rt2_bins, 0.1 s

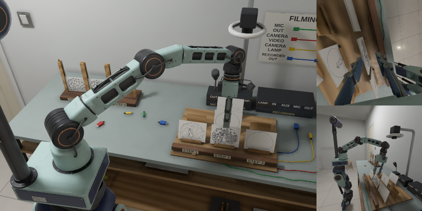R 360 -545 147, -26 1 -97, -96 9 26, 40. Base. Camera -681 -492 1021, 77 18 -61, 18 -98 -5

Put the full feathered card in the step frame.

0 128 128 121 128 128 128 188 128 128 128
